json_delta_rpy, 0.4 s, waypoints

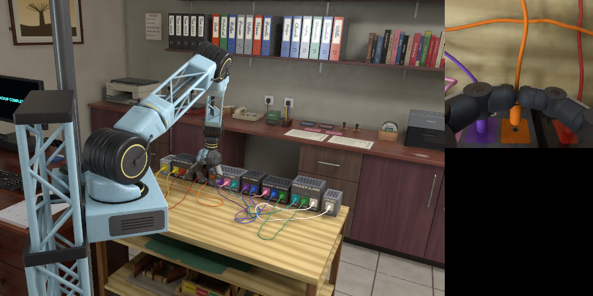R 514 600 850, -5 5 -100, -71 70 7, 0, tips 0 -14 157, 30 109 169, 0 8 160, -30 109 169. Base. Camera -5 -985 1565, 33 89 -31, 94 -34 4

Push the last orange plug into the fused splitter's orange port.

{"arm": {"position": {"x": 8.4, "y": 8.8, "z": -7.0}, "rotation": {"roll": -0.1, "pitch": 0.0, "yaw": 0.5}, "thumb": {"thumb_x": 0.0, "thumb_y": 3.0, "thumb_z": -1.1}, "index": {"index_x": 0.0, "index_y": 4.0, "index_z": -2.0}, "middle": {"middle_x": 0.0, "middle_y": -4.7, "middle_z": -2.3}, "ring": {"ring_x": 0.0, "ring_y": 4.1, "ring_z": -2.9}}, "base": {"forward": 0.4, "left": 0.0, "turn_left": 0.1}}
